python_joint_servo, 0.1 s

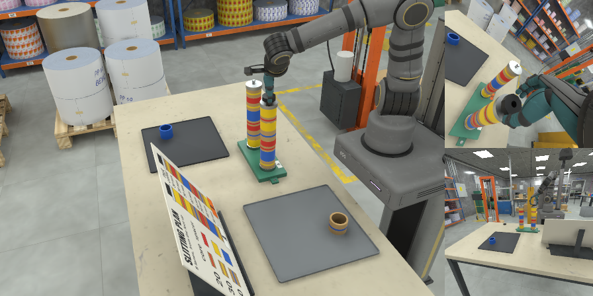R joints 120 -7 102 111 -32 73 105, 359 -191 1074, 0 0 -100, -39 -92 0, 49, tips 13 8 105, 17 70 105, 4 70 105. Torso joints 570. Base. Camera 824 749 1646, -25 -77 -59, -94 35 -5
arm.servo_j([2.103, -0.121, 1.777, 1.942, -0.554, 1.273, 1.836])
arm.gripper.move(0.049)
arm.move_thumb(0.013, 0.008, 0.105)
arm.move_index(0.017, 0.070, 0.105)
arm.move_middle(0.004, 0.070, 0.105)
torso.move(0.570)
base.move(0.000, 0.000, 0.000)

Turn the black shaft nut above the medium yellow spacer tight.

arm.servo_j([2.139, 0.258, 1.979, 2.083, -0.942, 1.269, 1.823])
